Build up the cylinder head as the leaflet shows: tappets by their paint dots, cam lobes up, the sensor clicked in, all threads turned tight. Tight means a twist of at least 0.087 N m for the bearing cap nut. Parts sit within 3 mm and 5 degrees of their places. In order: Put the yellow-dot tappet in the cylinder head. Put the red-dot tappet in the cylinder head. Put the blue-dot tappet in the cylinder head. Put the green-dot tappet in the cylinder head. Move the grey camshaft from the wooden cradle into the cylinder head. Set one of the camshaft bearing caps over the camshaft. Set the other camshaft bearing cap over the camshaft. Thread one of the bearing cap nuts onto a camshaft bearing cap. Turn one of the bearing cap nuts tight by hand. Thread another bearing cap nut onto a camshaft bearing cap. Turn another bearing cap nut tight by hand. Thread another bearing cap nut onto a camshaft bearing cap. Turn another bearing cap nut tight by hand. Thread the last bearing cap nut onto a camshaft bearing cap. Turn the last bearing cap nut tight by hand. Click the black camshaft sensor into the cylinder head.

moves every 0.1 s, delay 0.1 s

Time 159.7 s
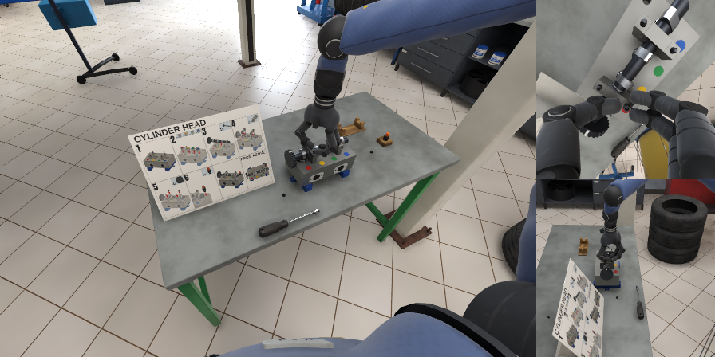C549 R541640405500600500590500456011t500483658i515516660m485516660e629510359 E488549

R498499499500489500500
hold
R500499498
hold
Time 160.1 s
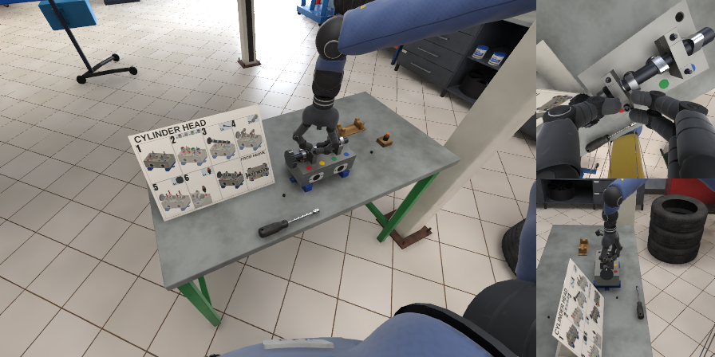C549 R540640405500600500598500481011t500483658i515516660m485516660e627508359 E488549

hold
R497498499500482500500t500504500i500496500m500496500e505514502
R496498498500468500500t500505500i500495500m500495500
R498499498500477500500i500495500m500495500
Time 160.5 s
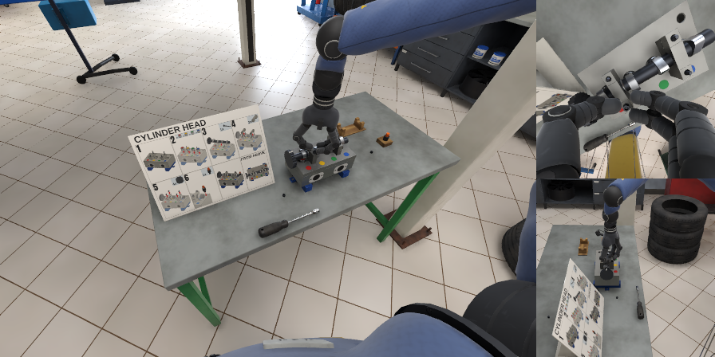C549 R540640405500600500600500490010t500483658i515515660m485516660e628510359 E488549

R498498499500495500500t500504500i500495500m500501499
R498498499500503500500t500503500i500495500
R499498499500508500500t500504500m500501499
R501498499500524500500t500499500i500500499m500499500
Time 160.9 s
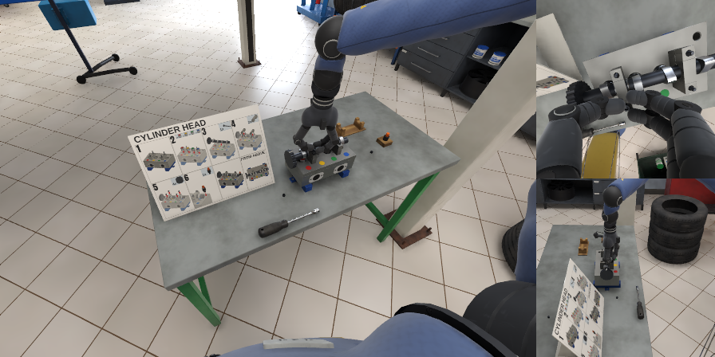C549 R540640405500600500600500509001t500488658i515510660m485514661e628511359 E488549

R503499499500540500500t500502497i500498498m500495498
R504499499500548500500t500507494i500495496m500490495e507511499
R503499498500549499500t500512492i500490494m500487493e506509499
R502498497500548499500
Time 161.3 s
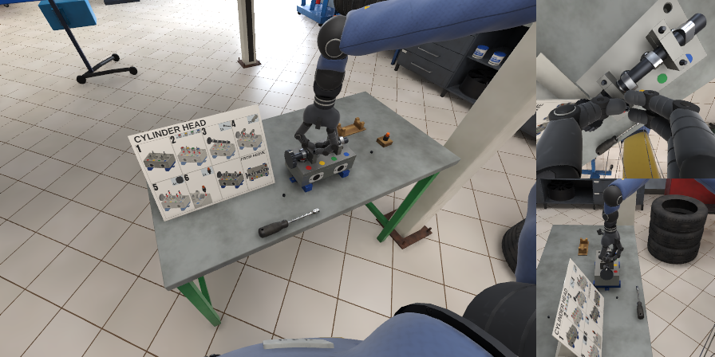C549 R541640405499600500591500458000t500489657i515506658m485515660e631514359 E488549

R500498497500546500500t500509495i500493497m500487494
R499498498500545500500m500488494e503502499
R499498498500545500500i500492497e501498499
R499498498500547499500t500507496m500488494
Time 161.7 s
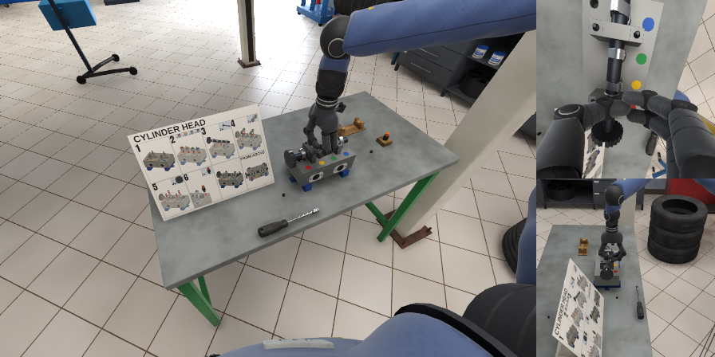C549 R542640404500600500543500410000t500496654i515504657m485512660e633517358 E488549

R499499497500548500500i500491496m500487493e504507499
R499499497500548500500
R499498498500548500500t500505497i500493497m500489495
R498498498500548499500t500501499i500496499m500492496
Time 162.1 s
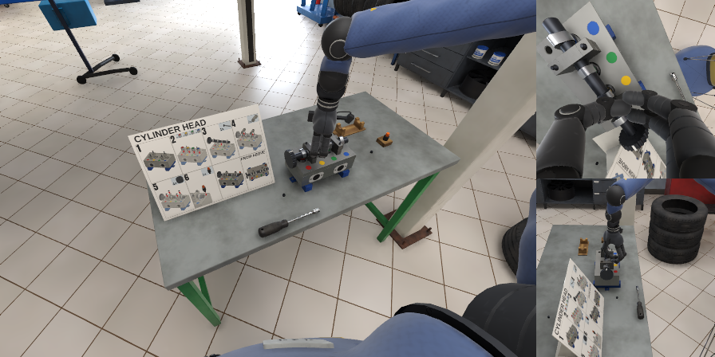C549 R543640403500600500483500401000t500496655i515505658m485512660e634518358 E488549

R498499498500549499500t500497501i500499501m500495498e502507501
R498499498500549500500t500495502i500501501m500497498
R498499498500549500500e503507500
R498499497500548500500m500496498
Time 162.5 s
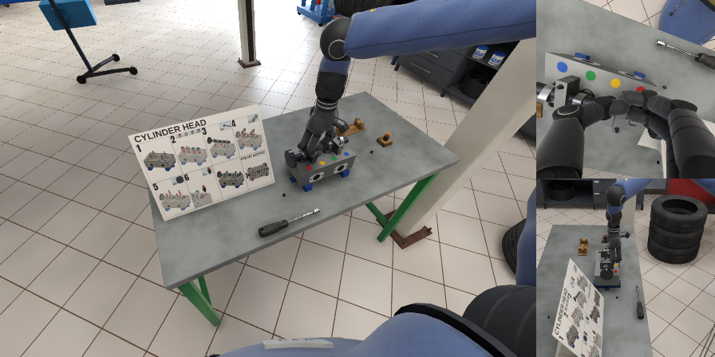C549 R542640402500600500423500437000t500494656i515505659m485513661e635522358 E488549

R497499497500548500500e499508502
R496499498500549500500t500504498i500497499m500492497
R496499498500548500500t500509495i500493496m500488494e499507502
R497499499499548500500t500512492i500490494m500486492e499506502
